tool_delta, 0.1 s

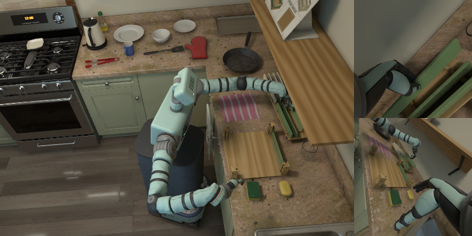R 171 1279 650, 17 98 14, 76 -22 61, 81, tips 13 -10 103, 18 89 104, 3 90 105. L 611 1361 1192, 0 100 0, -100 0 -9, 1, tips 13 -31 104, 17 -45 105, 3 -45 105. Base. Camera 2421, -5 76 65, 100 7 0

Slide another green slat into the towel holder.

R500500500t500500500i500500500m500500500 L520521487500500512499t506463476i498525484m501515492 B500500500
